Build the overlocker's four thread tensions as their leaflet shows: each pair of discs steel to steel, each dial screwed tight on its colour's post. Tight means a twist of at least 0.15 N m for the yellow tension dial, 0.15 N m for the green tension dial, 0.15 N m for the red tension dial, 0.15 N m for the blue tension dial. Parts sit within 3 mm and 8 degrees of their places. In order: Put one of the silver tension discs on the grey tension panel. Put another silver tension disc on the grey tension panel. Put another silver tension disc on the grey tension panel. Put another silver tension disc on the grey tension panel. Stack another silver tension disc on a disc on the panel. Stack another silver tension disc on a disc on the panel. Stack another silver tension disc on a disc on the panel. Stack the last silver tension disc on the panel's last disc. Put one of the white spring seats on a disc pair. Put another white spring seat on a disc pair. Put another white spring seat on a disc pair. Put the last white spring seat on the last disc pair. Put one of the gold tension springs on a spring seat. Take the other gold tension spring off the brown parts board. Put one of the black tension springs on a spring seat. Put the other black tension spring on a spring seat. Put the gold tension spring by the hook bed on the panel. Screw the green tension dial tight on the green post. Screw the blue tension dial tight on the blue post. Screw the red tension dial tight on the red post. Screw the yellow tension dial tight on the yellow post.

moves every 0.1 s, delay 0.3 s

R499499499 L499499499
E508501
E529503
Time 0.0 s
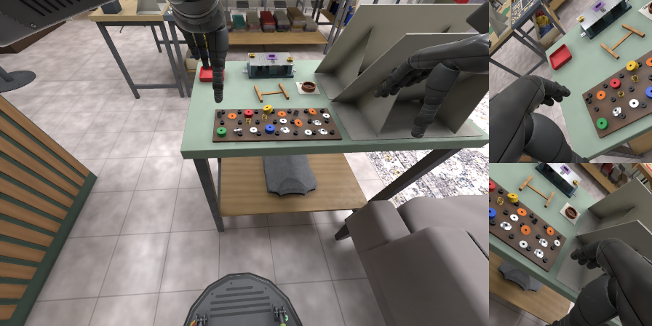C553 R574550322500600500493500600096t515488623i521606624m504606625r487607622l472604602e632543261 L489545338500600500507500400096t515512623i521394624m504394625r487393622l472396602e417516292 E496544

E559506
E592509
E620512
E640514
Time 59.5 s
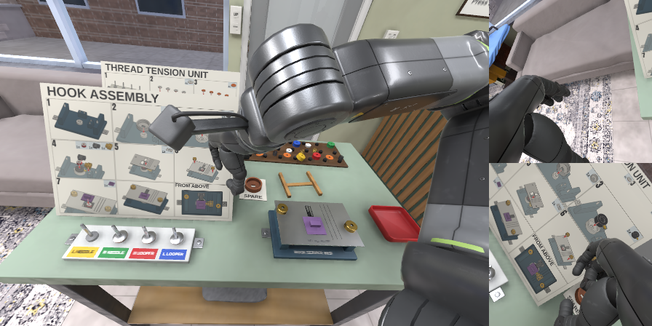C540 R500557312499600500453499588021t516522606i517572608m506543574r491540566l479539560e589511311 L379524260500600500548500412096t515512623i521394624m504394625r487393622l472396602e375532187 E471532

R542505549500503499500
R535510552500503499500
R526515556501503499500
R520519559501503500500
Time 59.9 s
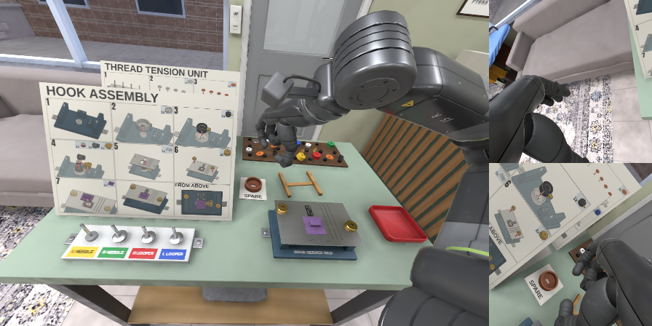C540 R524555331499600500457500590021t516522606i517572608m506543574r491540566l479539560e612534304 L379523260500600500548500412096t515512623i521394624m504394625r487393622l472396602e375532187 E471532

R512522560501503500500
R505525559501503500500
R497527559501503500500e483492516
R492528557501503500500
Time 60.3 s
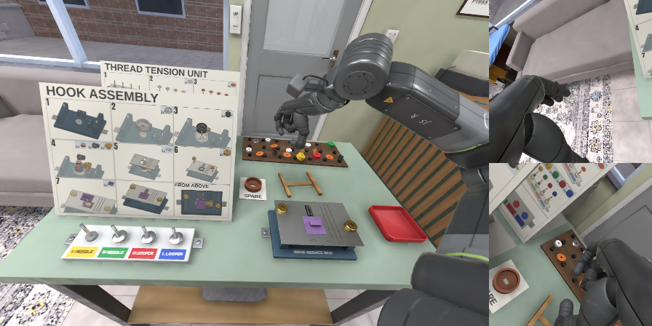C540 R535562355499600499461500592021t516522606i517572608m506543574r491540566l479539560e613540304 L379523260500600500548500412096t515512623i521394624m504394625r487393622l472396602e375532187 E471532

R487528555502503500500
R483531554501503500500
R479529550501503500500
R478528545502503500500
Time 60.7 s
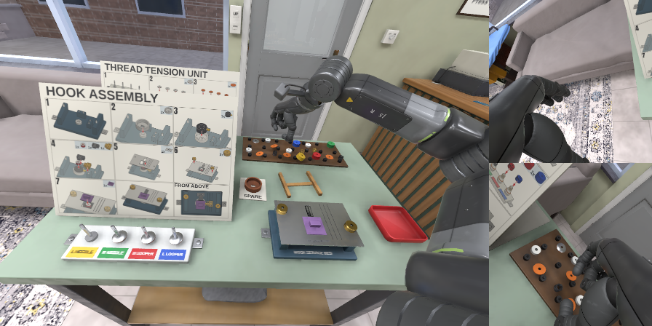C540 R534574380500600499464501593021t516522606i517572608m506543574r491540566l479539560e604537312 L379524260500600500548500412096t515512623i521394624m504394625r487393622l472396602e375532187 E471532

R479524536502503500500
R482521527501503500500
R488517516501503501500e479501510
R493513507e489501505
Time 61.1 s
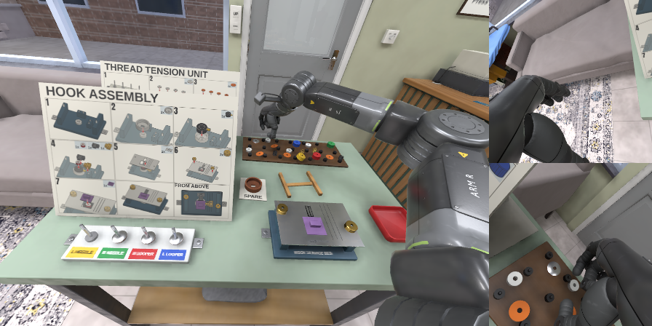C540 R526587400500600499468501595021t516522606i517572608m506543574r491540566l479539560e589538322 L379524260500600500548500412096t515512623i521394624m504394625r487393622l472396602e375532187 E471532

R497505502
R499501500501501500500
R500499499
hold
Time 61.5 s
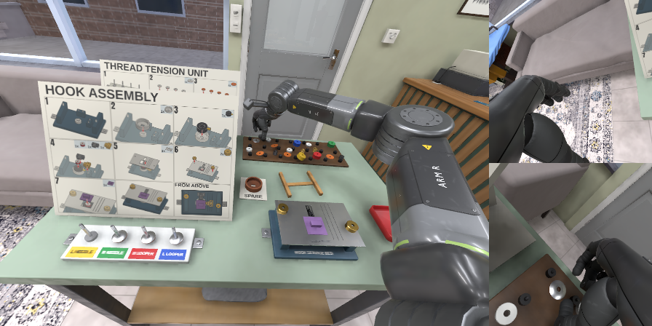C540 R522594406500600500471500596021t516522606i517572608m506543574r491540566l479539560e583539325 L379523260500600500548500412096t515512623i521394624m504394625r487393622l472396602e375532187 E471532

R499500499
R499506499
R498512498
R499514498
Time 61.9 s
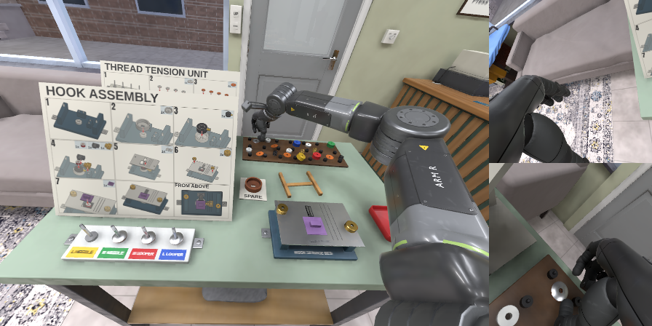C540 R522594407500600500472500596021t516522606i517572608m506543574r491540566l479539560e583539325 L379524260500600500548500412096t515512623i521394624m504394625r487393622l472396602e375532187 E471532

R500511498
R500507499
R501504499
hold
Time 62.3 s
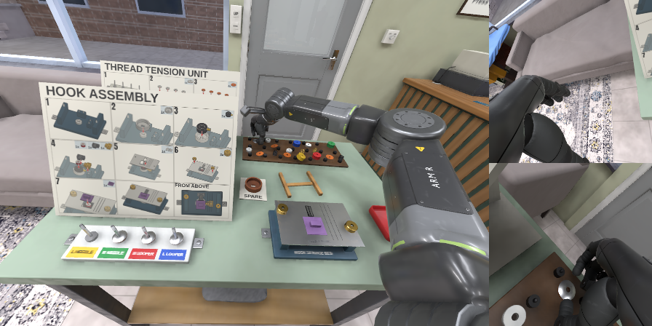C540 R521599406500600500472500596021t516522606i517572608m506543574r491540566l479539560e583541326 L379524260500600500548500412096t515512623i521394624m504394625r487393622l472396602e375532187 E471532

hold
Rt500503500i500497500
Rt501505500i501495500
hold
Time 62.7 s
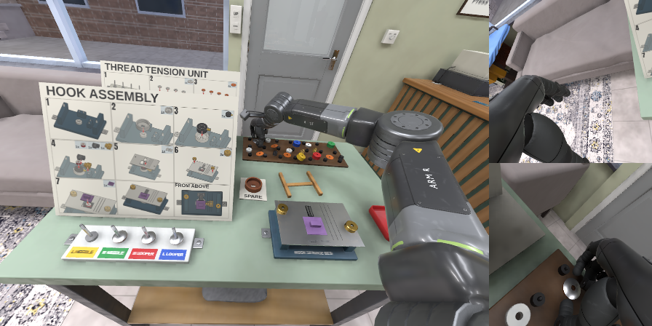C540 R521601406500600501472499596021t516522606i517572607m506543574r491540566l479539560e583541326 L379524260500600500548500412096t515512623i521394624m504394625r487393622l472396602e375532187 E471532

Ri501495500
Ri500496501
Rt500501500i500496501
Rt500502500i500496501
Rt500503500i500501500
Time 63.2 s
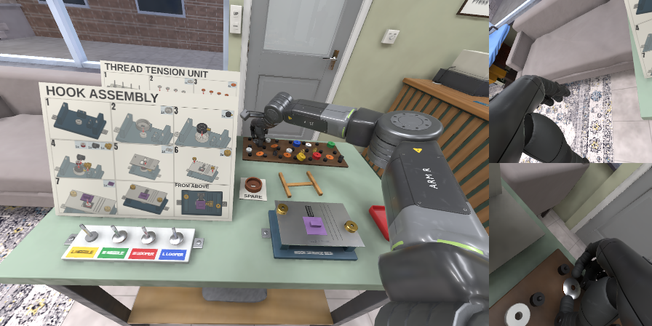C540 R521601406500600501472499596014t517526606i518568607m506543574r491540566l479539560e583541326 L379524260500600500548500412096t515512623i521394624m504394625r487393622l472396602e375532187 E471532

Rt500501499i500498499
Rt500502498i500497498m500500497r499500498l500500498
Rt500501499r500500497
R500496499t500502499m500500497l500500497
R501490498m500500497r500500497
R503481495m500500497r500500497l500500498
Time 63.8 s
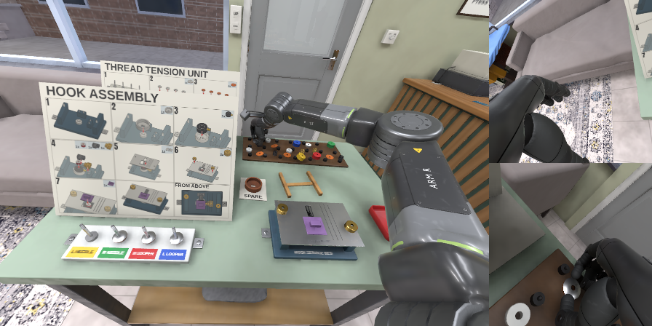C540 R521601406500600500472499596012t517528606i517566607m506543573r490540565l479540559e583541326 L379524260500600500548500412096t515512623i521394624m504394625r487393622l472396602e375532187 E471532

R508475488m500500497l500500498
R514470477
R519468467m500501498r500501498l500501498
R522466458
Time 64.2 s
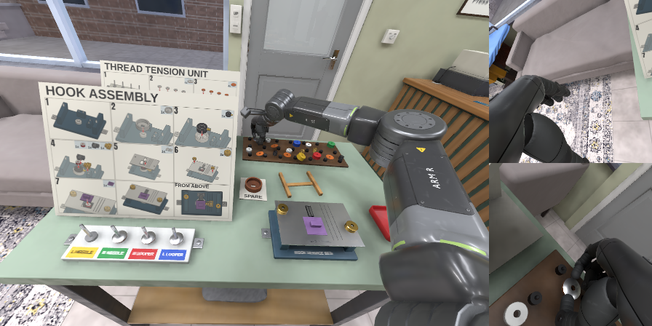C540 R522596405500600500472500596012t517528606i517566607m506544569r490540561l479540556e586539324 L379524260500600500548500412096t515512623i521394624m504394625r487393622l472396602e375532187 E471532

R523465451
R521465447
R517467445e529502475
R513469443e525501476
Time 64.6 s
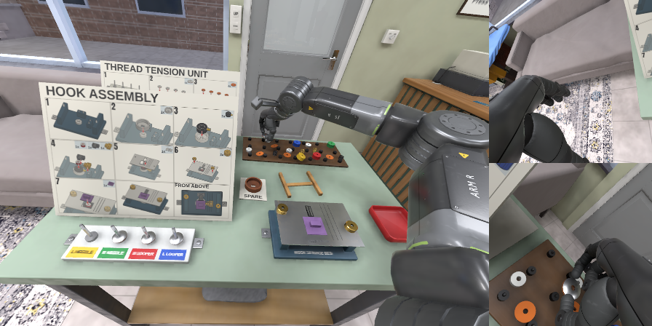C540 R530583390500600501472499596013t517528606i517566607m506544567r490541559l478541554e601538314 L379523260500600500548500412096t515512623i521394624m504394625r487393622l472396602e375532187 E471532

R508470441e519504481
R501472440e513504487
R495474439e506497492
R486477441
